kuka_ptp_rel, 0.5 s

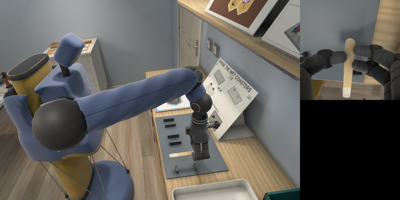R joints 143 47 -134 106 -79 33 -139, 703 -391 78, -1 3 -100, 13 -99 -3, 9, tips 0 -17 159, 15 14 160, -15 14 160. Torso joints 461. Base. Camera 574 -976 746, -7 83 -55, 100 2 -8

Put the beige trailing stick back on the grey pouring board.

PTP_REL {A1 -2.28, A2 1.92, A3 -1.43, A4 0.60, A5 0.44, A6 -2.59, A7 -0.54}
GRIP(5.8)
